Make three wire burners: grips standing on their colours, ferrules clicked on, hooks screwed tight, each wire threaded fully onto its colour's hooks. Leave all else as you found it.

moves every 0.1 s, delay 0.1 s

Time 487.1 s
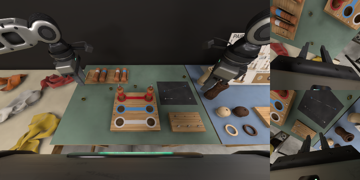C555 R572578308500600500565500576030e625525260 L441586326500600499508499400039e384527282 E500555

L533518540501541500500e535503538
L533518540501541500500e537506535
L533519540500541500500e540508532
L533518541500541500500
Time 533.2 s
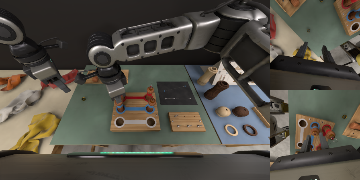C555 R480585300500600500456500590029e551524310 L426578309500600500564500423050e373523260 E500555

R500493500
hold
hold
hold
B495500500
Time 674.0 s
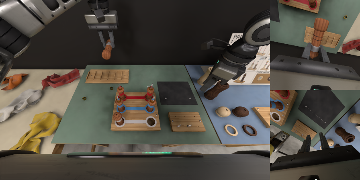C555 R571579308500600499564501577030e625528261 L468562357501600499400501501027e420526307 E500555

B453500500
B454500500
L500500501 B463500500
B480500500
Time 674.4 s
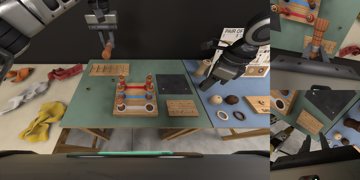C555 R571578309500600500564500577030e625528261 L468562357501600500400501501027e420527308 E500555

hold
hold
hold
hold
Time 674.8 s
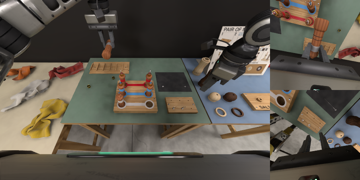C555 R571578308500600500564500577030e625528260 L468562357501600500400501501027e420526307 E500555

hold
hold
L501500500
L505501494e498497499
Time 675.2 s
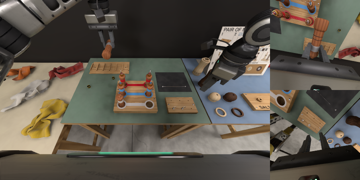C555 R571578309500600500564500577030e625528260 L468562357501600500400501501027e420526307 E500555

L511504488501501499500e495497498
L518508479504501499500e491500497
L526511471507502498500
L532512466510504496500
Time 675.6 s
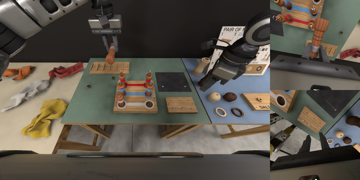C555 R571579309500600500564500577030e625528260 L476565349502600506400502503027e417527306 E500555

L534512466514505494500
L535512467519507493500
L535512467523508492500
L536512467528510490500e498518498
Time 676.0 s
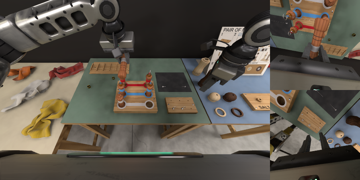C555 R571579309500600500564500577030e625529260 L490571335513594532401509514027e413532305 E500555

L535512468531511489500e502523499
L532514472531511489500e507528499
L528516477529511489500e509529498
L525518479528510490500
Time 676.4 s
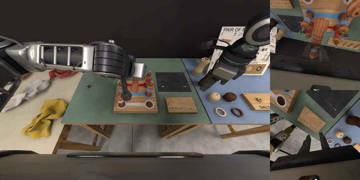C555 R571579309500600500564500577030e625528260 L504577322534568565407514534027e415543304 E500555

L523519481528509490500
L522519482528509490500
L520519482528510490500
L520519482528510490500
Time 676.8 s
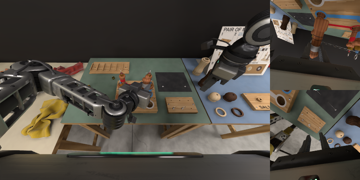C555 R571578309500600500564500577030e625528260 L512584315549536579414510549027e419555302 E500555

L518518482526509491500
L513513485521507493500
L508507491513505496500
L504503496506502498500
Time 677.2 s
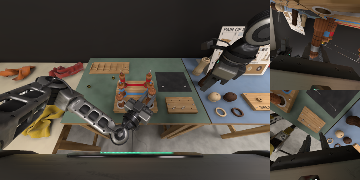C555 R571578309500600500564500577030e625528260 L519592308562502579421501562027e425568297 E500555

hold
hold
hold
hold
hold
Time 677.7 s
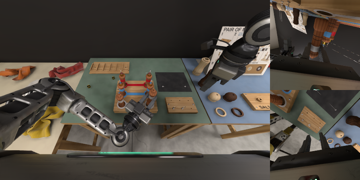C555 R571578309500600500564500577030e625528260 L519592308562500579421500562027e425569297 E500555

hold
L500499501
hold
L499499501
hold
L500500500
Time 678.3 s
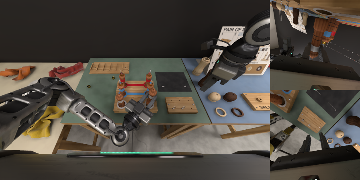C555 R571578309500600500564500577030e625528260 L519592308562500579421500562027e425569297 E500555

hold
L501502500
L500505500
L500509499
L500514499500501500500
